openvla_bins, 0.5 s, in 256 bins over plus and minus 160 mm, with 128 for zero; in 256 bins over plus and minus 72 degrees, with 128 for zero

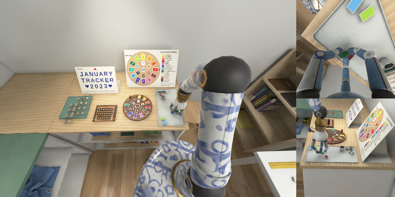R 199 90 784, 0 57 82, -37 -76 53, 18, tips 0 -17 146, 13 7 145, -15 10 146. Base. Camera 746, 0 -57 -82

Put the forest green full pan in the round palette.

36 101 141 127 139 143 5 128 129 128 126 127 127 129 126 127 128 128 128
